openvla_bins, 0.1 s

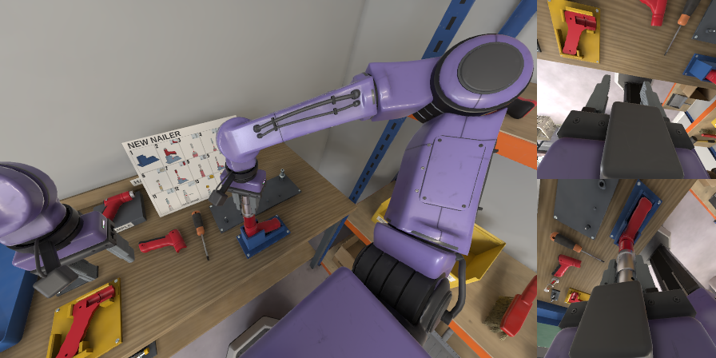R -57 72 486, 0 70 72, 96 20 -19, 32. L -315 166 354, -2 69 73, 85 -37 37, 56. Base. Head -34 46. Camera 622, 0 -69 -72

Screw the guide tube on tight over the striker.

128 128 128 128 155 156 0 128 128 128 128 128 128 151 128 128 128 128 128
